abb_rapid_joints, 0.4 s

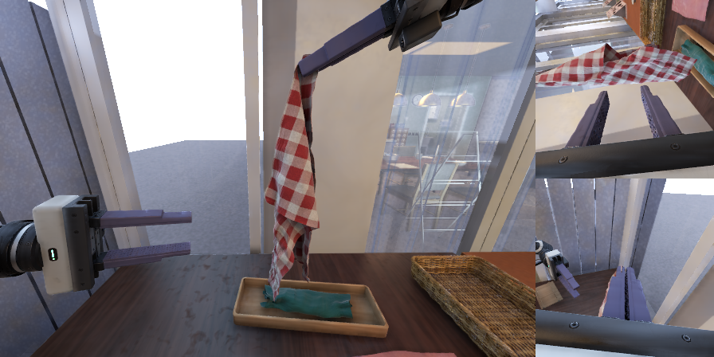R joints 122 37 -62 72 121 -74 171, 504 -69 662, 40 83 -39, 90 -44 0, 2. L joints 34 81 -20 124 142 -38 41, 434 147 388, 38 -91 -15, -7 14 -99, 50. Torso joints 359. Base. Head 0 17. Camera 163 0 573, 95 0 -30, 0 -100 0
T_ROB_R: MoveAbsJ [121.9,36.8,-62.4,71.7,120.9,-74.5,170.7], vmax, fine, tool0;
T_ROB_R: g_MoveTo 2.0;
T_ROB_L: MoveAbsJ [33.9,80.7,-20.3,124.1,142.3,-37.7,41.2], vmax, fine, tool0;
T_ROB_L: g_MoveTo 50.2;
Set_torso [358.9];
Set_base [0.0,0.0,0.0];
Set_head [-0.1,17.3];

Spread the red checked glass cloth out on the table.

T_ROB_R: MoveAbsJ [121.9,36.8,-62.5,71.7,120.9,-74.4,170.7], vmax, fine, tool0;
T_ROB_R: g_MoveTo 0.4;
Set_base [-0.1,0.0,0.0];
Set_head [-0.1,17.4];
